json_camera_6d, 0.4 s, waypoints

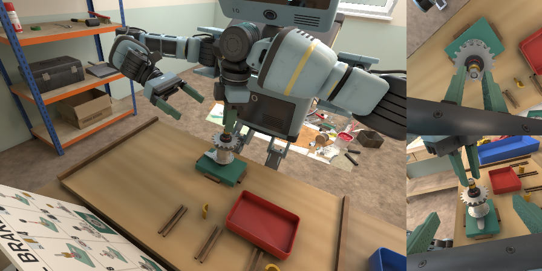R -41 -83 617, 79 60 -16, -50 48 -72, 110. L 66 -30 583, -6 80 59, 12 59 -79, 25. Base. Camera 495, 6 -81 -59
{"right": {"position": [-0.041, -0.083, 0.617], "rotation": [0.356, -0.644, -0.677, -0.505, 0.477, -0.719], "gripper": 0.110}, "left": {"position": [0.066, -0.030, 0.583], "rotation": [0.991, -0.026, 0.135, 0.123, 0.594, -0.795], "gripper": 0.025}, "base": [0.000, 0.000, 0.000]}

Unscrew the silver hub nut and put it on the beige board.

{"right": {"position": [-0.040, -0.083, 0.617], "rotation": [0.356, -0.644, -0.677, -0.505, 0.477, -0.719], "gripper": 0.110}, "left": {"position": [0.066, -0.030, 0.583], "rotation": [0.998, 0.056, 0.021, -0.016, 0.593, -0.805], "gripper": 0.025}, "base": [0.000, 0.000, 0.000]}
